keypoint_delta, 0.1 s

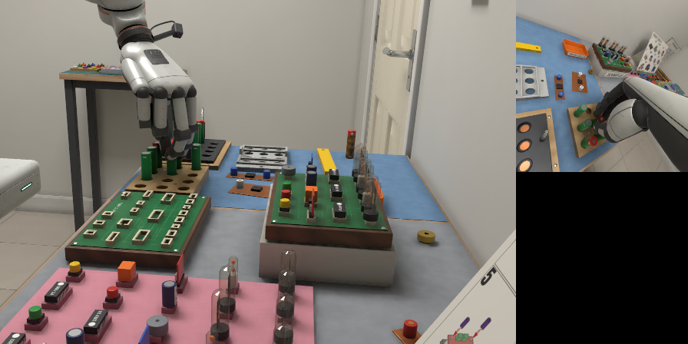R -151 268 964, 0 100 0, 64 0 -77, 9, tips 21 51 176, 34 80 178, 9 83 177, -14 57 92, -30 56 84. Base. Camera 338, 1 31 95, 100 -4 0

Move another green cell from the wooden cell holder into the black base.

R500500500506500493494500507t501508498i499497499m500496499r500500496l501501497 B500500500
